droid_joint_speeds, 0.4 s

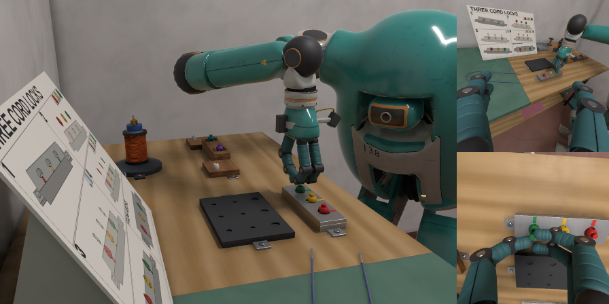R joints 102 52 -59 119 89 -100 29, 421 -82 40, 0 -1 -100, 51 86 -1, 1, tips 0 -11 130, 12 9 131, -12 5 130. L joints 42 52 38 117 -69 90 -112, 452 270 216, 36 -87 -33, -91 -41 8, 126, tips 0 75 145, 12 -74 147, -12 -74 147. Torso joints 355. Base. Camera 1120 312 338, -75 -60 -29, -62 78 -2

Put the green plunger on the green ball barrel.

[-0.04, 0.01, 0.00, 0.00, -0.04, 0.05, -0.04, 1.00, 0.000, 0.000, 0.000, 0.000, 0.000, 0.000, 0.000, 0.000, 0.000, 0.00, 0.00, 0.00, 0.00, 0.00, 0.00, 0.00, 0.00, 0.000, 0.000, 0.000, 0.000, 0.000, 0.000, 0.000, 0.000, 0.000, 0.000, 0.000, 0.000, 0.000]
